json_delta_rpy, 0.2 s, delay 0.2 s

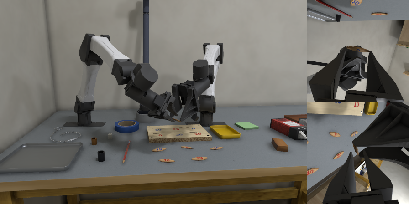R 331 112 118, -11 83 -55, -42 46 78, 22. L 318 127 114, 63 -67 -39, 72 69 -2, 46. Camera 1044 43 334, -98 0 -22, 0 100 0

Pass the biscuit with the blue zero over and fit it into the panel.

{"right": {"position": {"x": -0.1, "y": 0.0, "z": -1.5}, "rotation": {"roll": -0.1, "pitch": 0.1, "yaw": 0.0}}, "left": {"grip": 0.60}}
